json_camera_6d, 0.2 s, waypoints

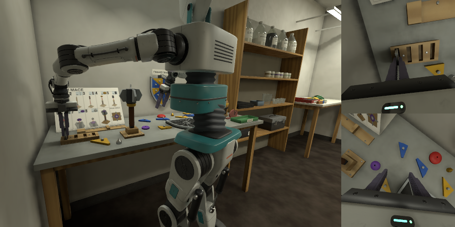R -75 -57 1167, -36 85 38, 50 -17 85, 78. L -547 103 821, -3 98 21, 86 -8 51, 6. Base. Camera 1100, 3 -98 -21
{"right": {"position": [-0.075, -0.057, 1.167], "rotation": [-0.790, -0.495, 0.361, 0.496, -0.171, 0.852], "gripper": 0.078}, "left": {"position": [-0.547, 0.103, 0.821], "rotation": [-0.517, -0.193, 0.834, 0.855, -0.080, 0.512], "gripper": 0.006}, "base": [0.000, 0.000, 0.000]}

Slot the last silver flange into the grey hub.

{"right": {"position": [-0.075, -0.057, 1.167], "rotation": [-0.790, -0.495, 0.361, 0.495, -0.171, 0.852], "gripper": 0.078}, "left": {"position": [-0.547, 0.081, 0.816], "rotation": [-0.494, -0.195, 0.847, 0.869, -0.075, 0.490], "gripper": 0.000}, "base": [0.000, 0.000, 0.000]}
